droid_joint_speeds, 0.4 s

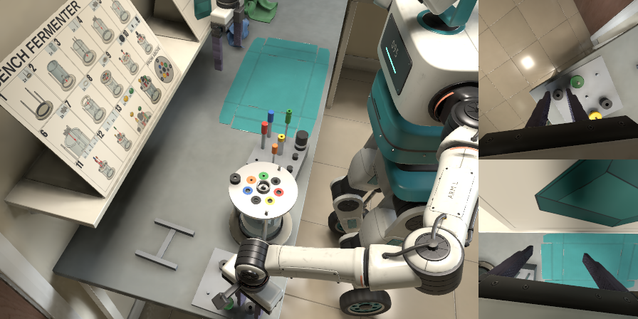R joints 103 37 -97 76 -80 94 -119, 550 -240 232, 0 0 -100, -39 -92 0, 128. L joints 84 65 -104 78 -89 71 -115, 477 470 30, 0 0 -100, 78 -62 0, 40. Torso joints 385. Base. Camera 501 791 973, 1 -63 -77, -100 -2 0

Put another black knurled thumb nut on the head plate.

[0.00, 0.00, 0.00, 0.00, 0.00, 0.00, 0.00, 0.00, -0.01, -0.01, 0.00, -0.01, 0.00, -0.01, 0.00, 0.91, 0.000, 0.000, 0.000, 0.000]
